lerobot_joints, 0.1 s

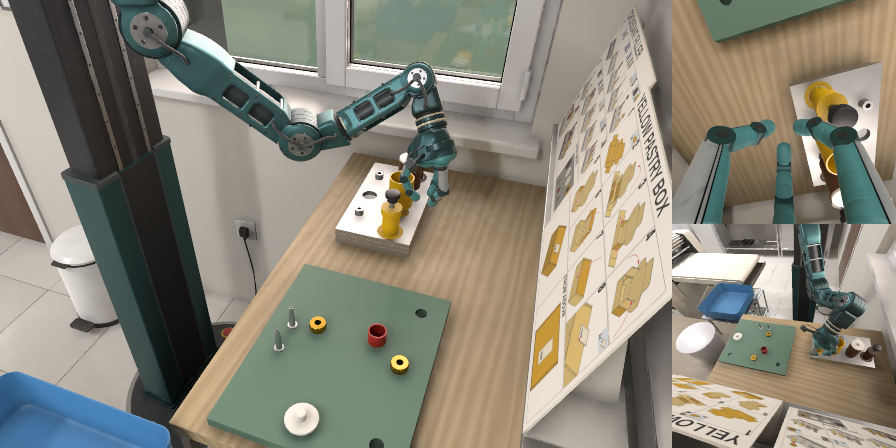R joints -30 40 81 -38 -102 -126, 557 201 165, 0 0 -100, -77 63 0, 26, tips 0 -21 152, 18 11 152, -18 10 153. Torso joints 740. Base. Camera 793 -720 810, -35 71 -61, 90 44 -1
{"j1.pos": -30.1, "j2.pos": 40.5, "j3.pos": 81.3, "j4.pos": -38.0, "j5.pos": -102.3, "j6.pos": -125.6, "grip.pos": 17, "thumb_x.pos": 0.0, "thumb_y.pos": -21.1, "thumb_z.pos": 152.0, "index_x.pos": 18.4, "index_y.pos": 10.6, "index_z.pos": 152.2, "middle_x.pos": -18.1, "middle_y.pos": 10.5, "middle_z.pos": 152.7, "t1.pos": 740.1, "forward.pos": 0.0, "left.pos": 0.0, "turn_left.pos": 0.0}

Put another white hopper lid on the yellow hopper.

{"j1.pos": -23.5, "j2.pos": 39.8, "j3.pos": 80.6, "j4.pos": -35.7, "j5.pos": -98.3, "j6.pos": -128.3, "grip.pos": 17, "thumb_x.pos": 0.0, "thumb_y.pos": -20.6, "thumb_z.pos": 152.0, "index_x.pos": 18.6, "index_y.pos": 10.6, "index_z.pos": 152.2, "middle_x.pos": -18.0, "middle_y.pos": 10.4, "middle_z.pos": 152.8, "t1.pos": 740.1, "forward.pos": 0.0, "left.pos": 0.0, "turn_left.pos": 0.0}
